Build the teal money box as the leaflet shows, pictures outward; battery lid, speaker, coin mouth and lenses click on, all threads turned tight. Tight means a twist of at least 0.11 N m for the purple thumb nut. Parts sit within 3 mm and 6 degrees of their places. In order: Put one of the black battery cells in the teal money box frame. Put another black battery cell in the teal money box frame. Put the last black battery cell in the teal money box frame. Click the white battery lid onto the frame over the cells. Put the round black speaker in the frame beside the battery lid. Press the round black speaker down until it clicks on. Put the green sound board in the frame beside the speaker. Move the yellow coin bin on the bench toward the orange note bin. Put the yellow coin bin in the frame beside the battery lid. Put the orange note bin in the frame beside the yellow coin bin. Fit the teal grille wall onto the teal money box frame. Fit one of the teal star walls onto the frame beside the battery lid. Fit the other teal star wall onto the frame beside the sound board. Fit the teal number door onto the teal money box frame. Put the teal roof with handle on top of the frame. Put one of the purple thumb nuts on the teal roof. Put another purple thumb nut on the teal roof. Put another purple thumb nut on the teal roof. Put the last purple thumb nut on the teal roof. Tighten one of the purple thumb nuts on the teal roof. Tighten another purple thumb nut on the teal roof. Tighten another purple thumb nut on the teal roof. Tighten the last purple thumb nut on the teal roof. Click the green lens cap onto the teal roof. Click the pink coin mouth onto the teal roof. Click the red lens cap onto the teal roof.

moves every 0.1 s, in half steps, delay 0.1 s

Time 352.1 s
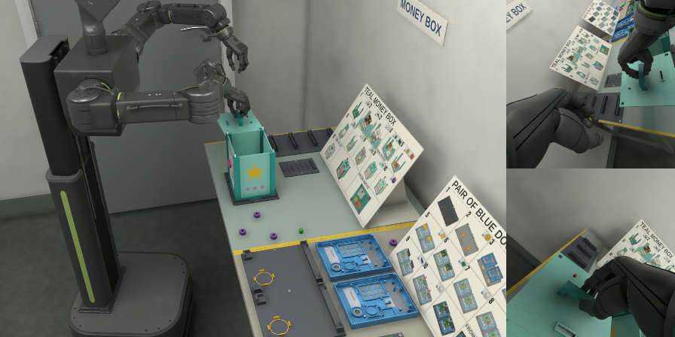C536 R482725658501600500598499522007t512528605i520547606m505549605r492536547l482535543e460671577 L480708701500600500415500552015t513475604i520447605m505447605r492466555l482467550e398676753

R514414422e476366438
R522442392e473396412
R527464374e473434395
R528478368e473468385
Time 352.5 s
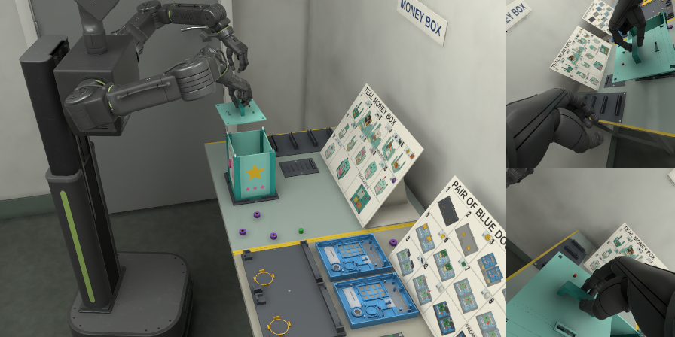C536 R485714643501600500598499522007t512528605i520547606m505549605r492536547l482535543e456652564 L480708701500600500415500552015t513475604i520447605m505447605r492466555l482467550e398676753

R526484367e471488381
R528488368500502500500e466500385
R525490372e462504393
R520504393
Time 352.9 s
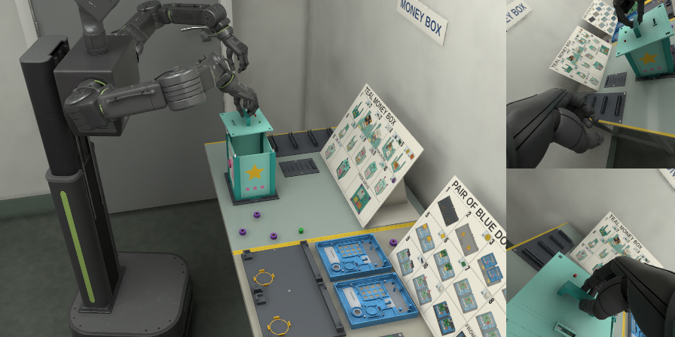C536 R490712621501600500598499521007t512528605i520547606m505549605r492536547l482535543e450651543 L480708701500600500415500552015t513475604i520447605m505447605r492466555l482467550e398676753

R513520425
R506528457
hold
hold
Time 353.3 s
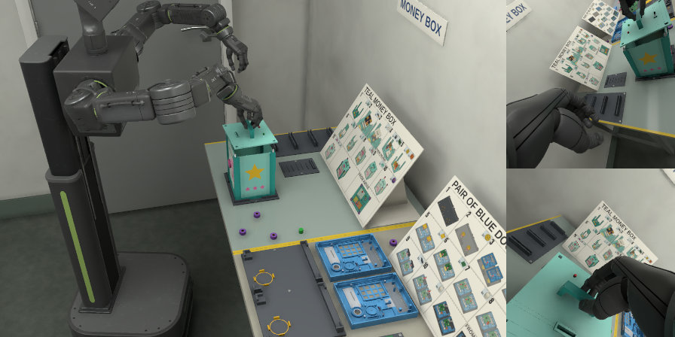C536 R492715612501600500598499521007t512528605i520547606m505549605r492536547l482535543e447654535 L480708701500600500415500552015t513475604i520447605m505447605r492466555l482467550e398676753

hold
hold
R496502498502504499500
R497506500504508499500
R497508500507510500500
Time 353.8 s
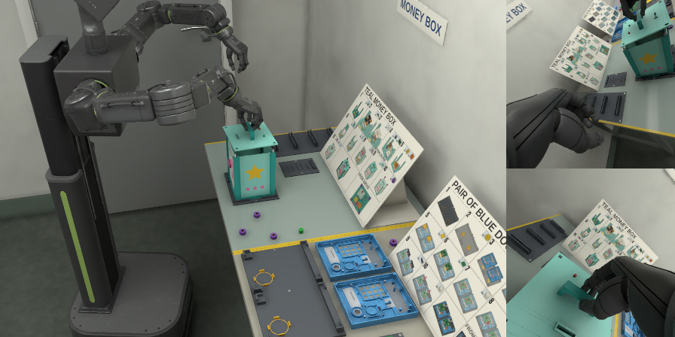C536 R492716612501600501598499520007t512528605i520547606m505549605r492536547l482535543e447654535 L480708701500600500415500552015t513475604i520447605m505447605r492466555l482467550e398676753

R497508500507510500500
R496504498504508499500
hold
hold
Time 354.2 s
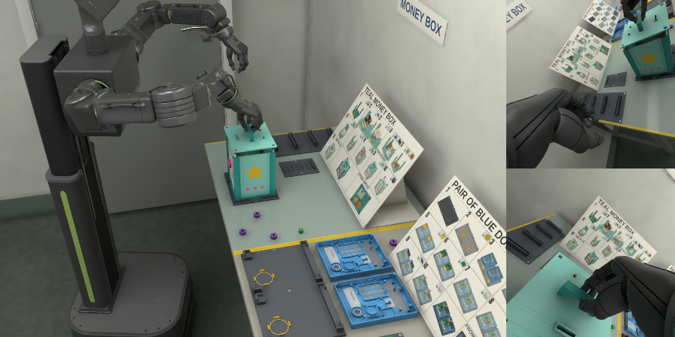C536 R492717612501600504599498514007t512528605i520547606m505549605r492536547l482535543e448655535 L480708701500600500415500552015t513475604i520447605m505447605r492466555l482467550e398676753

hold
R497504500
R496510498502500499500
R497512495
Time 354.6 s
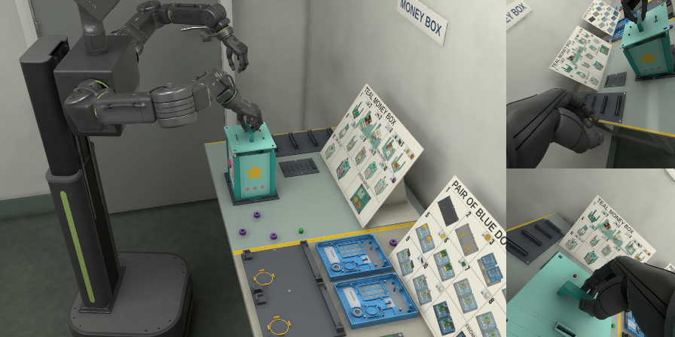C536 R492718612501600504599498514007t512528605i520547606m505549605r492536547l482535543e448656535 L480708701500600500415500552015t513475604i520447605m505447605r492466555l482467550e398676753

R498508494502496499500
R499504496500498500500
R500504500500500500500
R500502503500506500500
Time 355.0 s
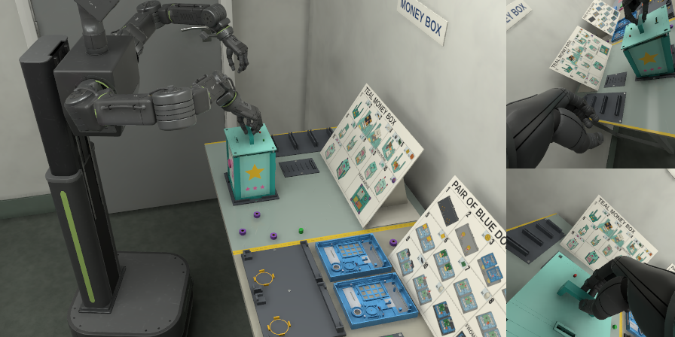C536 R492719612501600504599498515007t512528605i520547606m505549605r492536547l482535543e448657535 L480708701500600500415500552015t513475604i520447605m505447605r492466555l482467550e398676753

R498502504500510500500
R494502502500504500500
R492502499500498500500
R492502496500494500500t504514495i498492497r500501499
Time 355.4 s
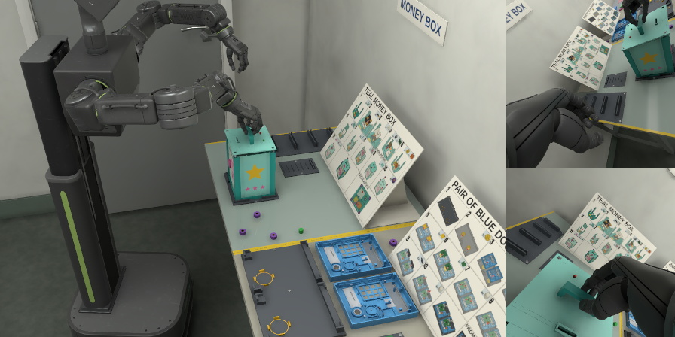C536 R492720612501600504599498512007t512528605i520547606m505549605r492536547l482535543e449657536 L480708701500600500415500552015t513475604i520447605m505447605r492466555l482467550e398676753

R495502493502494499500
R498502494502498499500
R499502496500504500500
R499500498500504500500
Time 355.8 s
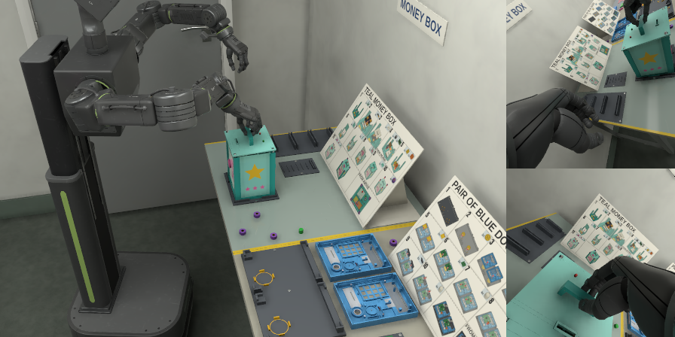C536 R491721612502600505599498514007t512528604i520548606m505549605r492536547l482535543e448658535 L480708701500600500415500552015t513475604i520447605m505447605r492466555l482467550e398676753

hold
hold
hold
R499504498502500503500
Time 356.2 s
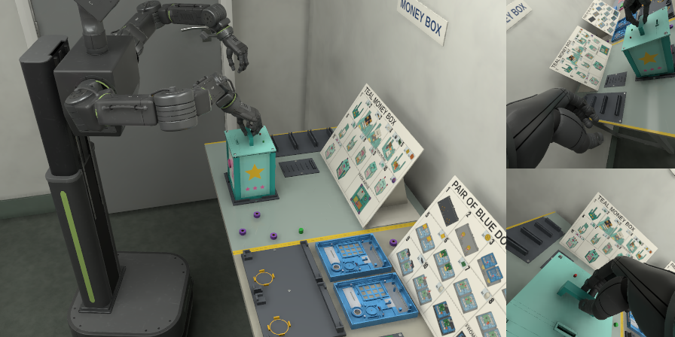C536 R492721612502600504599498513007t512528604i520547606m505549605r492536547l482535543e449658535 L480708701500600500415500552015t513475604i520447605m505447605r492466555l482467550e398676753

R499508498t502510497i499494498m500496498
R499508498502500503500t501504499i500498499m500498499e501500502
R498504497t500499500i500501500m500501500
Rt500499500i500502500m500501500
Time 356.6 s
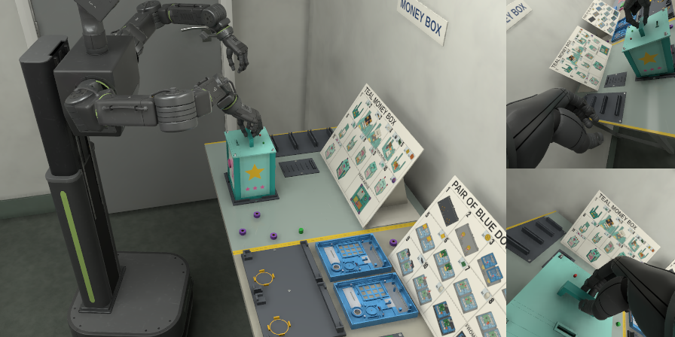C536 R492722612500600506599499513009t512527605i520548606m505549605r492536547l482535543e449658535 L480708701500600500415500552015t513475604i520447605m505447605r492466555l482467550e398676753

Rt500498500i499502500m500502500
Rt500498500i499502500m500503500
Rt501495500i500507500m500506500r500499501l500499501
Ri500508500l500500502
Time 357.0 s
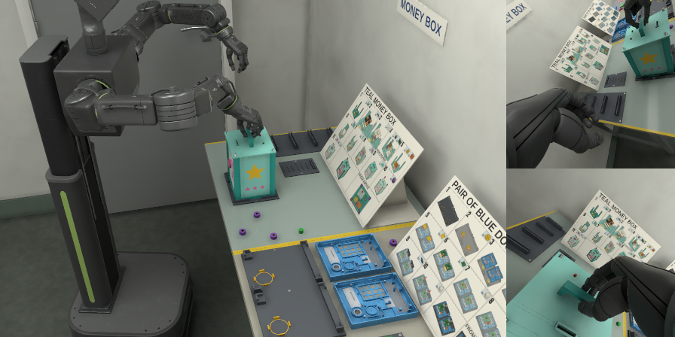C536 R492722612500600506599500513015t512525605i520551606m505553605r492536547l482535543e449658535 L480708701500600500415500552015t513475604i520447605m505447605r492466555l482467550e398676753

Rt501497500i500506499r500498505l500499503
Rr500499503l501498505
R499496498r500499506
R499488498l500500502
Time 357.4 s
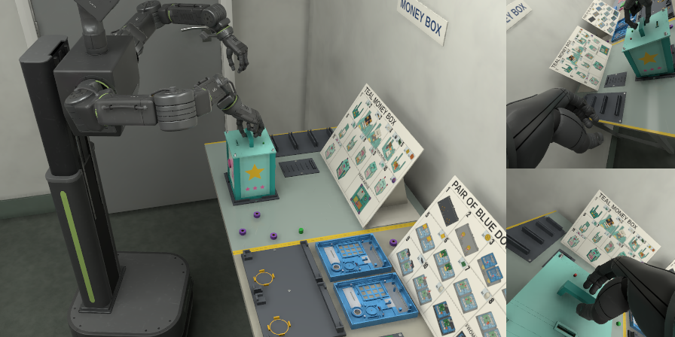C536 R492722612500600506599500513022t513522605i520557605m505556605r492534551l482533548e449658535 L480708701500600500415500552015t513475604i520447605m505447605r492466555l482467550e398676753

R499476498i500499500r500499504l500500501
R496472498r500500502l500500501
R496472498
R496470498
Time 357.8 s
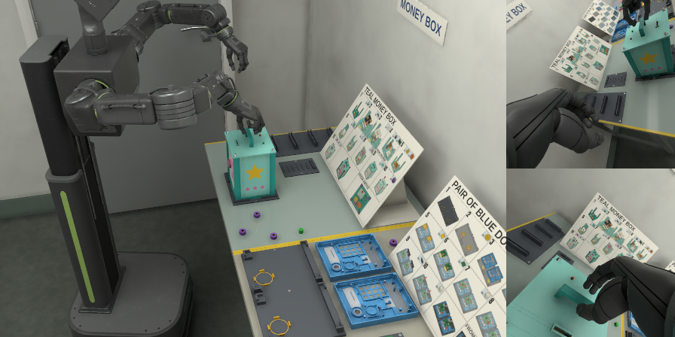C536 R492718612500600506599499513022t513521605i520556605m505556605r492534555l482533549e448656535 L480708701500600500415500552015t513475604i520447605m505447605r492466555l482467550e398676753

R499468498l500500501
R499468498
R499472498
R498480497
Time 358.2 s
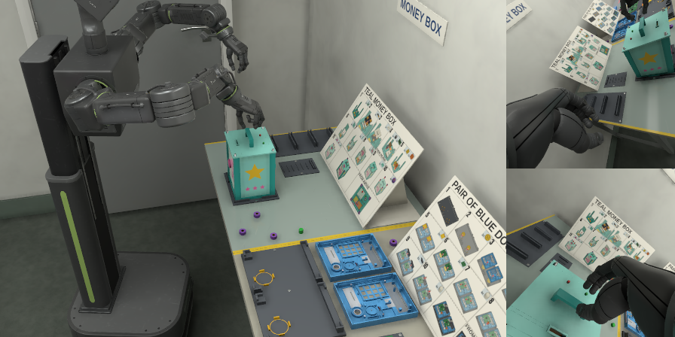C536 R492713612500600506599499513022t513521605i520556605m505556605r492534555l482533550e447654535 L480708701500600500415500552015t513475604i520447605m505447605r492466555l482467550e398676753

hold
hold
hold
hold
B501498499
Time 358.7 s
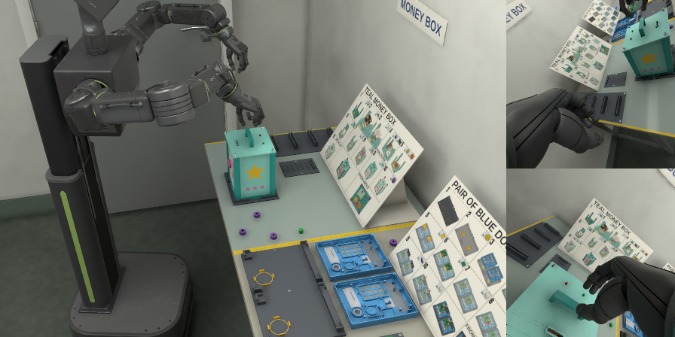C536 R492712612500600506599500513022t513521605i520556605m505556605r492534555l482533550e447653534 L480708701500600500415500552015t513475604i520447605m505447605r492466555l482467550e398676753

B504493497
R498500497 B509486495
B514478492
B519470489
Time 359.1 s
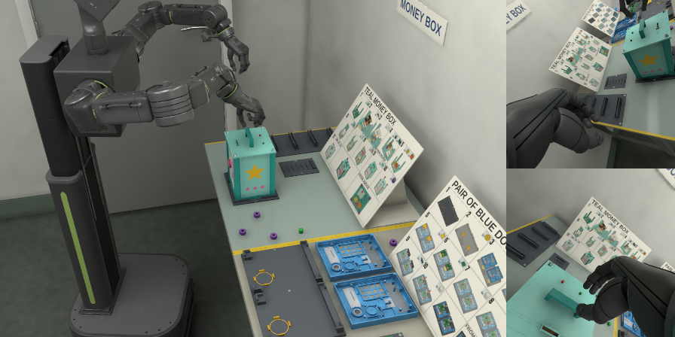C536 R493712607500600505599499512022t513521605i520556605m505556605r492534555l482533550e448653527 L483708696500600500415500553015t513475604i520447605m505447605r492466555l482467550e404675746

B523463486
B527458484
B529453483
B532448481
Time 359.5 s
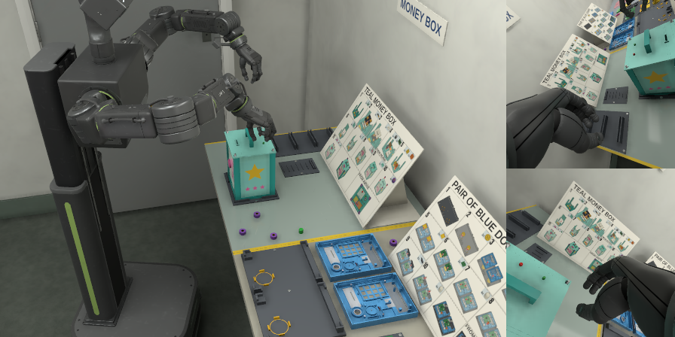C536 R502712583500600506600500507022t513521605i520556605m505556605r492534555l482533550e454653505 L496708673500600500418500557015t513475604i520447605m505447605r492466555l482467550e419676726

B534445479
B535442478
B536441478
B537440478
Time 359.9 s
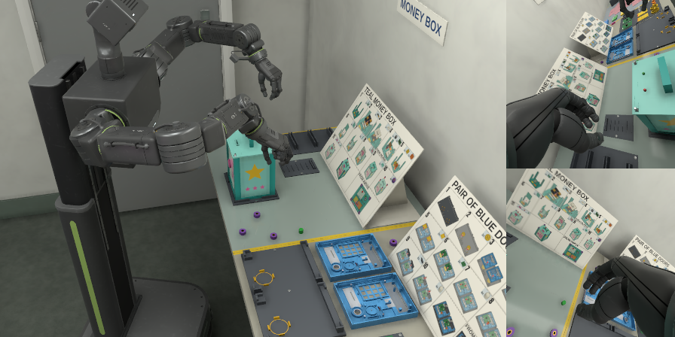C536 R513712550500600506600500501022t513521605i520556605m505556605r492534555l482533550e460653474 L512708640500600500421500562015t513475604i520447605m505447605r492466555l482467550e439676697

B536441478
B535443479
B533446480
B531450481
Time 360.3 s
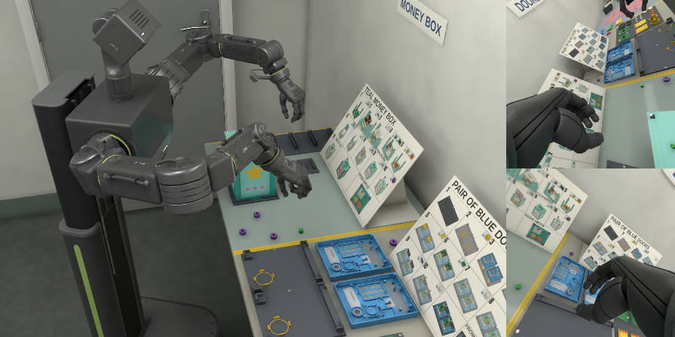C536 R522712514501600506600500495022t513521605i520556605m505556605r492534555l482533550e464653443 L526708604500600500426500567015t513475604i520447605m505447605r492466555l482467550e457676667

B528454483
B525460485
B521466487
B517473489
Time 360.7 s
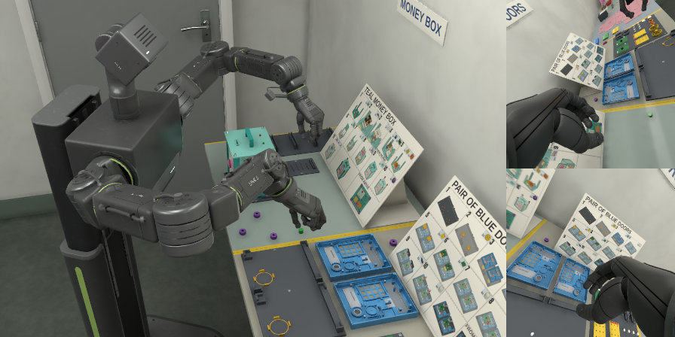C536 R527712486501600506599500490022t513521605i520556605m505556605r492534555l482533550e465653420 L536708576500600501429500570015t513475604i520447605m505447605r492466555l482467550e469676644

B513480492
B508487496
R499498506500500500500
hold
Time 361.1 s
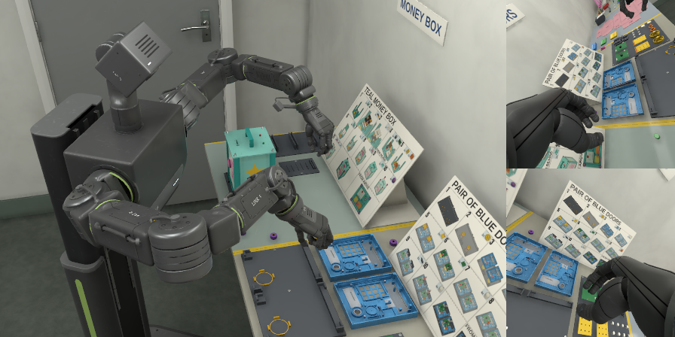C536 R528712475501600506599500488022t513521605i520556605m505556605r492534555l482533550e465653412 L539708564500600501430500572015t513475604i520447605m505447605r492466555l482467550e473676636

hold
hold
hold
R498500494
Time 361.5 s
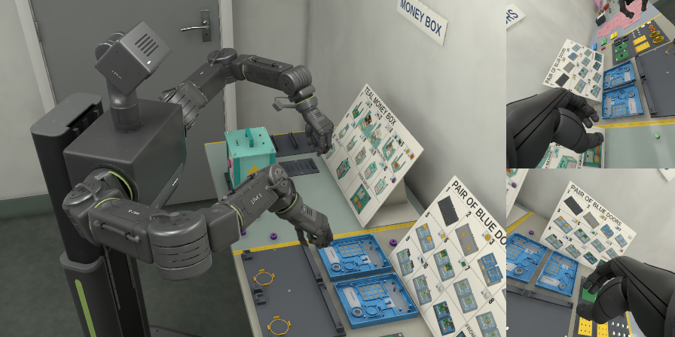C536 R528712477501600506599500488022t513521605i520556605m505556605r492534555l482533550e465653413 L539708566500600500430500572015t513475604i520447605m505447605r492466555l482467550e473676636

hold
hold
hold
hold
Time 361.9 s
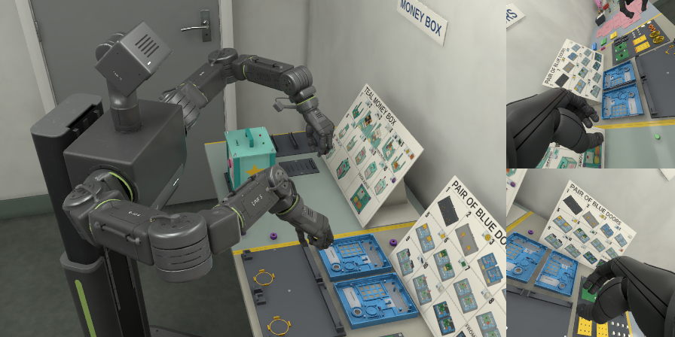C536 R528712476501600506599500488022t513521605i520556605m505556605r492534555l482533550e465653412 L539708565500600500430500572015t513475604i520447605m505447605r492466555l482467550e473676636

hold
hold
R484496474500496500500 L518516490500498500500t500506500i500494500m500493500
R469492449500494500500 L541536481500496500500t500508500i500492500m500492500
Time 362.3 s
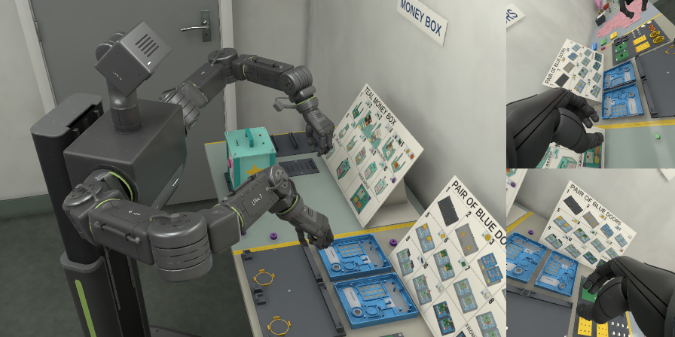C536 R528712476501600506599500488022t513521605i520556605m505556605r492534555l482533550e465653412 L539708565500600500430500572015t513475604i520447605m505447605r492466555l482467550e473675636

R453488418498490501500 L569558469500492500500
R442486396497486500500e398508425 L586572462502490499500e580464457
R434486385497484500500e380512423 L597580457500488497500
R431484380497484500500 L601586456499488498500
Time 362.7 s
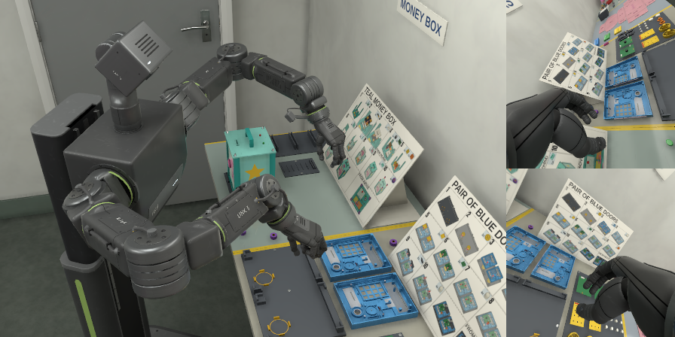C536 R521710463501600505600499494022t513521605i520556605m505556605r492534555l482533550e449655400 L551718561499600501427499569030t513482604i520439605m505440605r492466555l482467550e485669630

R429484381497484502500 L601586456499488498500
R429484381497484502500 L601588456499488498500
R431484380497484502500 L603588455500488497500
R431484380497484502500 L604588457500488497500
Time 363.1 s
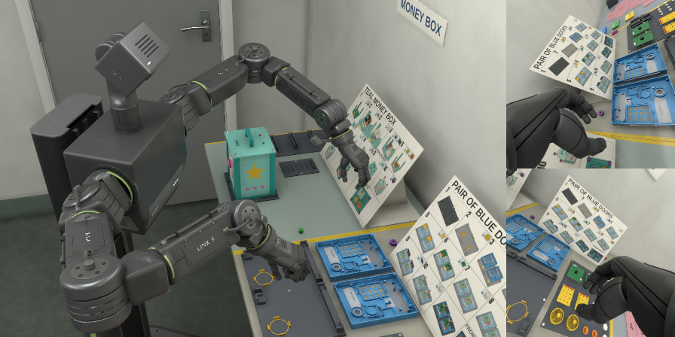C536 R510708443501600503600499503022t513521605i520556605m505556605r492534555l482533550e426661390 L568732554499600500423499564030t513482604i520439605m505439605r492466555l482467550e500668616

R430484378496482501500 L604588457499488496500
R431484380496482501500 L604588457499488496500
R432484382496484501500 L601588459499488496500
R436490391497486502500 L593586462500488497500
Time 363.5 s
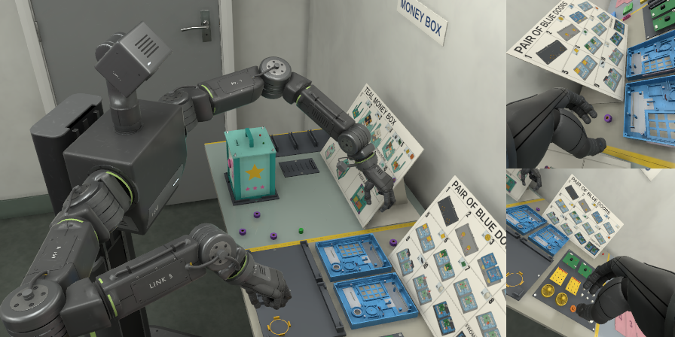C536 R498705423500600501599499513022t513521605i520556605m505556605r492534555l482533550e405670388 L586747546499600500419499559030t513482604i520439605m505439605r492466555l482467550e513676599

R450510415498488501500 L568580472e535570400
R467526445 L542570483
R482526474 L520546493
hold
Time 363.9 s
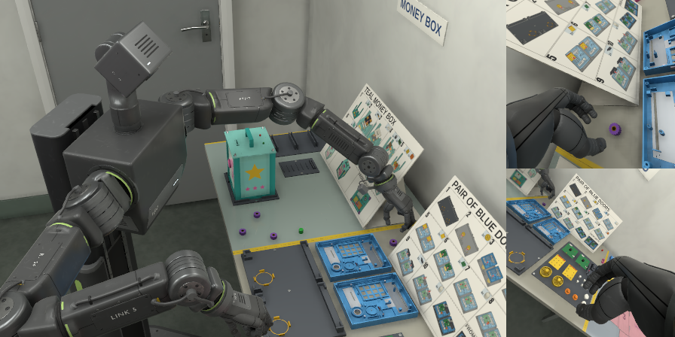C536 R491707409500600501598500519022t513521605i520556605m505556605r492534555l482533550e396675389 L596760542499600500417499555030t513482604i520439605m505439605r492466555l482467550e517686586

L501508502499498498500
hold
hold
L497498500
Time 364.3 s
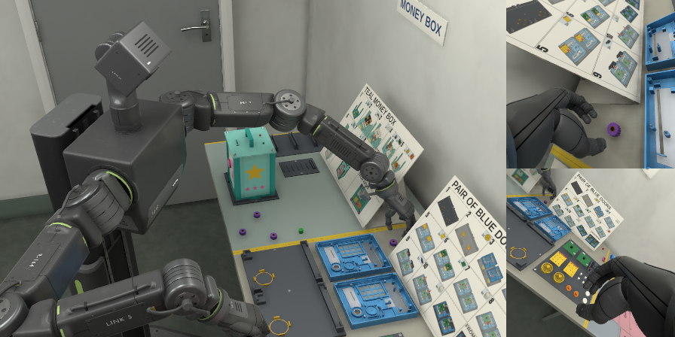C536 R490708409500600500598500519022t513521605i520556605m505556605r492534555l482533550e395675389 L597762542500600500416500555030t513482604i520439605m505439605r492466555l482467550e517687585

hold
hold
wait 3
R500500503 L500498503
hold
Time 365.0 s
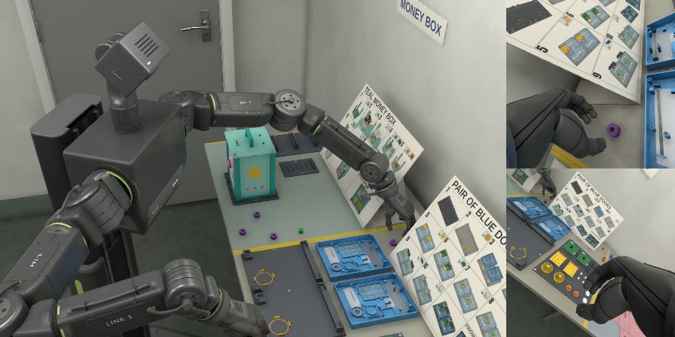C536 R490708409500600500598500519022t513521605i520556605m505556605r492534555l482533550e395675389 L597762542500600500416500554030t513482604i520439605m505439605r492466555l482467550e517687585

hold
R498498504
hold
hold
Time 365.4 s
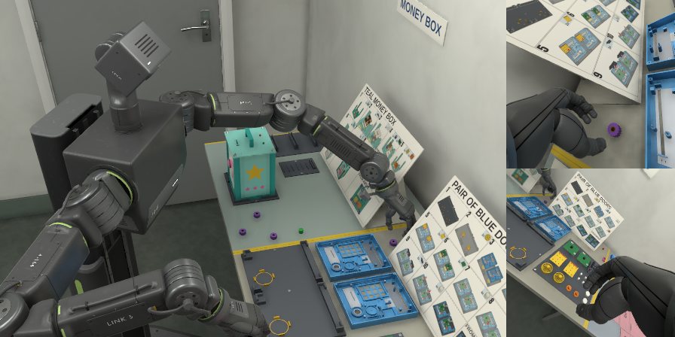C536 R491708409500600500598500519022t513521605i520556605m505556605r492534555l482533550e396675389 L597762542500600500416500555030t513482604i520439605m505439605r492466555l482467550e517687585

hold
L490510492
L482522485
L480532482
L484534487
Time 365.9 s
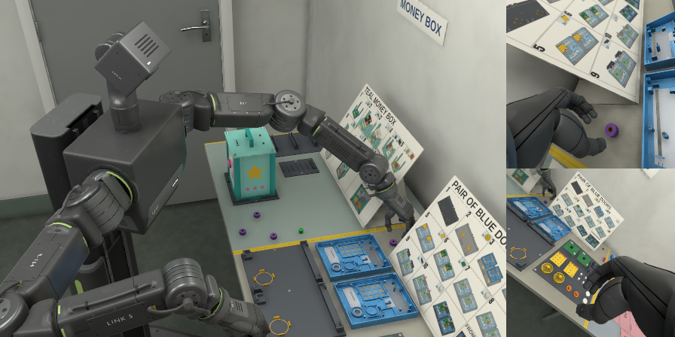C536 R491708409500600500598500519022t513521605i520556605m505556605r492534555l482533550e396675389 L596764540500600500416500554030t513482604i520439605m505439605r492466555l482467550e517688585

L488532494
L492530499
L496520501
hold
